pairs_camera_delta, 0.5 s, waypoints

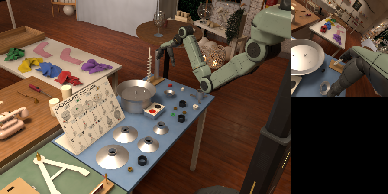R 135 -242 1786, -3 83 56, -69 -42 59, 115, tips 19 -13 148, 27 125 149, 5 126 150, -16 126 145. Base. Camera 1113, 3 -83 -56

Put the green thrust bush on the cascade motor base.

grip=-26 index index_x=-6 index_y=+0 index_z=-1 middle middle_x=+2 middle_y=-62 middle_z=-32 ring ring_x=+1 ring_y=-61 ring_z=-21
